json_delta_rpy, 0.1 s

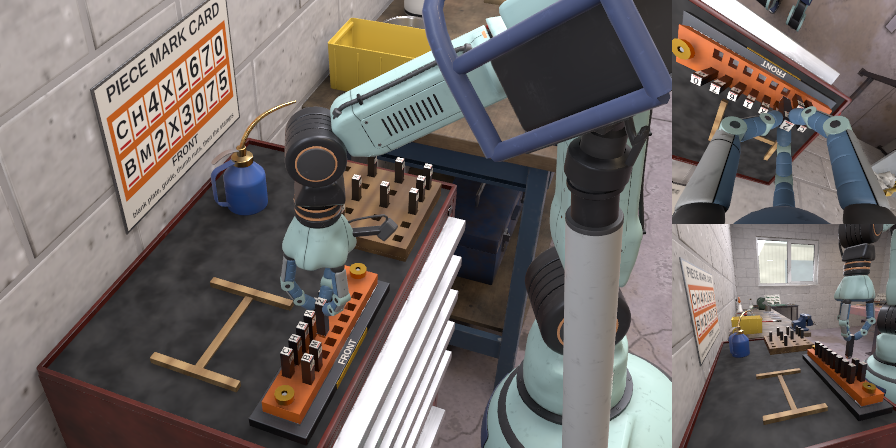R 293 137 154, 0 1 -100, -1 100 1, 10, tips 0 -10 145, 13 8 146, -12 7 146. Base. Camera -55 838 933, 32 -70 -64, -92 -40 -2

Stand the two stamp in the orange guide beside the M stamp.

{"arm": {"position": {"x": -0.6, "y": 0.2, "z": -5.9}, "grip": 0.00}}
